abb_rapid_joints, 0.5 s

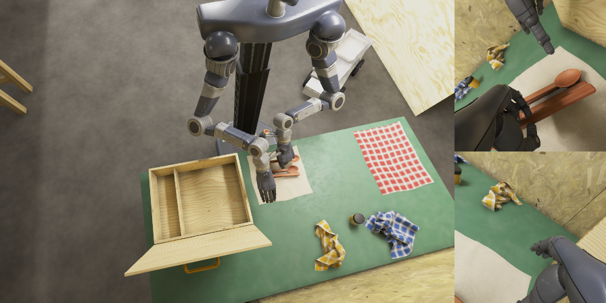R joints 41 37 -79 96 12 -68 48, 530 -93 952, 7 11 -99, 100 1 7, 96, tips 15 -12 123, 21 106 124, 4 106 125, -12 107 122, -28 104 102. L joints 32 30 -99 101 -6 -84 74, 400 10 892, 0 0 -100, -100 -3 0, 2, tips 18 -34 106, 19 -58 108, 6 -45 64, -10 -41 58, -22 -41 52. Torso joints 694. Base. Camera 766 -342 2060, -38 8 -92, 23 97 0
T_ROB_R: MoveAbsJ [41.1,37.3,-79.4,96.4,12.4,-68.3,48.1], vmax, fine, tool0;
T_ROB_R: g_MoveTo 96.0;
T_ROB_R: Set_thumb [15.0,-12.1,123.0];
T_ROB_R: Set_index [21.5,105.7,124.3];
T_ROB_R: Set_middle [4.1,106.3,125.1];
T_ROB_R: Set_ring [-12.3,106.8,122.0];
T_ROB_R: Set_little [-27.9,104.1,102.4];
T_ROB_L: MoveAbsJ [31.9,30.2,-99.3,101.1,-5.7,-83.9,73.5], vmax, fine, tool0;
T_ROB_L: g_MoveTo 2.4;
T_ROB_L: Set_thumb [18.1,-33.9,105.9];
T_ROB_L: Set_index [19.0,-57.9,108.2];
T_ROB_L: Set_middle [6.4,-44.7,64.3];
T_ROB_L: Set_ring [-10.4,-41.3,57.7];
T_ROB_L: Set_little [-21.7,-40.8,52.2];
Set_torso [694.0];
Set_base [0.0,0.0,0.0];

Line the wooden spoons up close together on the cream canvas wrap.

T_ROB_R: MoveAbsJ [41.1,37.4,-79.4,96.5,12.4,-68.4,48.1], vmax, fine, tool0;
T_ROB_R: Set_thumb [14.8,-12.3,123.6];
T_ROB_R: Set_index [21.6,105.9,124.4];
T_ROB_R: Set_middle [3.5,106.2,125.2];
T_ROB_R: Set_ring [-12.2,106.7,122.0];
T_ROB_R: Set_little [-28.2,104.0,102.5];
T_ROB_L: MoveAbsJ [24.4,31.9,-90.6,95.7,-4.0,-85.2,76.1], vmax, fine, tool0;
T_ROB_L: g_MoveTo 0.0;
T_ROB_L: Set_thumb [18.1,-36.2,104.1];
T_ROB_L: Set_index [19.3,-54.0,105.8];
T_ROB_L: Set_middle [6.4,-44.7,64.2];
T_ROB_L: Set_ring [-10.5,-41.4,57.5];
T_ROB_L: Set_little [-21.4,-40.8,52.0];
